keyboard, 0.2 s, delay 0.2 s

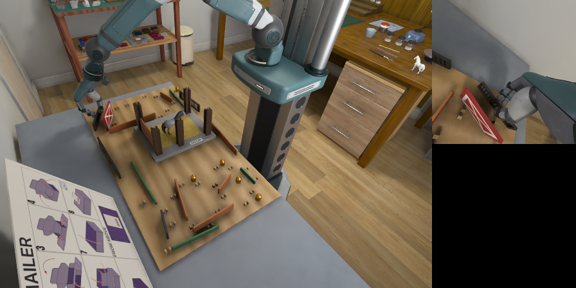R -415 603 754, 20 97 10, -92 22 -31, 14, tips 15 32 124, 24 61 126, 7 62 126. Base. Camera 653, 4 70 71, 100 -6 0

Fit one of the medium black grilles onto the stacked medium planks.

> f1 x1
